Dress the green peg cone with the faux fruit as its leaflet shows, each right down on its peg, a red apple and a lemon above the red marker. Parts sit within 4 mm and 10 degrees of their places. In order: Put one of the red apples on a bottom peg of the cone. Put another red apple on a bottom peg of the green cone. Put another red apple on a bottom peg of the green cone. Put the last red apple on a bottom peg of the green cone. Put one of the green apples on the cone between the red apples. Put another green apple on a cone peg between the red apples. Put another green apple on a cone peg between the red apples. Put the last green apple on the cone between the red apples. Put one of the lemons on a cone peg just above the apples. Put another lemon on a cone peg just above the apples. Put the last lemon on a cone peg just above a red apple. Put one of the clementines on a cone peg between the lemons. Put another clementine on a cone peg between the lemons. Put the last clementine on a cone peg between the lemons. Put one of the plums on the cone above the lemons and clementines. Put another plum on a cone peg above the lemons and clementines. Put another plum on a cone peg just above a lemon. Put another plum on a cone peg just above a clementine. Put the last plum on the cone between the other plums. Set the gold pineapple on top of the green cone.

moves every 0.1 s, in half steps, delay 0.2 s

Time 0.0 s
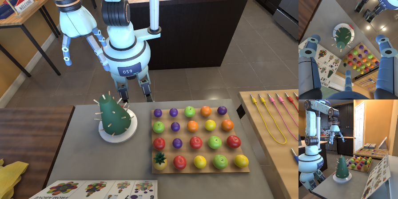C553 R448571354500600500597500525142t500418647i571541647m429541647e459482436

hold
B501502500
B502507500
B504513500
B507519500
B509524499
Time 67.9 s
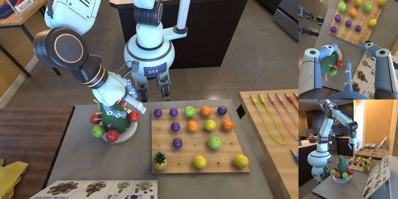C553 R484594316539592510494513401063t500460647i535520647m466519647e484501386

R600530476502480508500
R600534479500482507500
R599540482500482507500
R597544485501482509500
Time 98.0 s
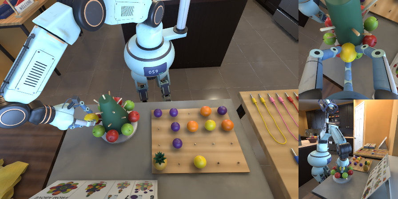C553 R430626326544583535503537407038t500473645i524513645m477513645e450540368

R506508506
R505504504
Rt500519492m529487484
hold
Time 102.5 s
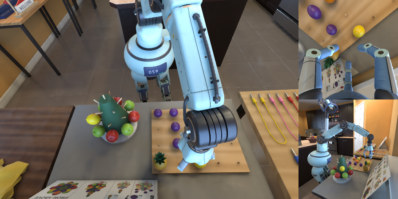C553 R532629287501600504532504405055t500464647i531518646m469518647e515531362

R523538503
R508524502
hold
hold
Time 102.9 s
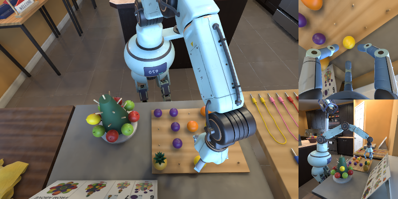C553 R540638288500600500535500406055t500464647i531518646m469518647e519534361

R502518499
R502540499
R502552499
R500550500
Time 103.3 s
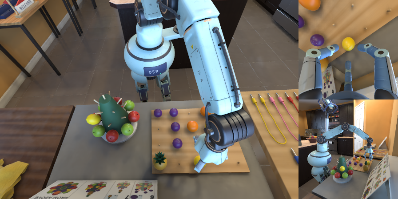C553 R541641288501600500535500406055t500464647i531518646m469518647e520537360

R501542502
R500528500
R500514500
R500504500
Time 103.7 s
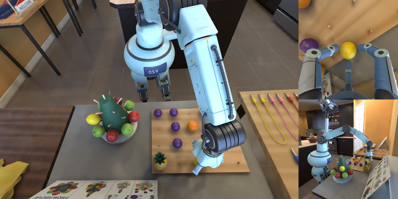C553 R541651288500600500535500406055t500464647i531518646m469518647e520542358

hold
hold
Rt500505500i496498500m504497500
hold
Rt500505500m504497500
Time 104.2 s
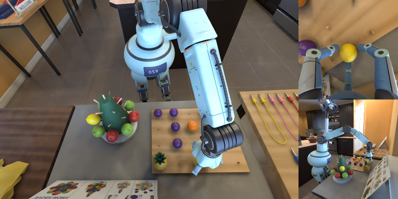C553 R541652288501600500535500406055t500464647i531518646m469518647e520542358

Rt500505500i496498500m504498500
Rt500504500i496498500m504498500
hold
Rt500508497i491495497m510495496
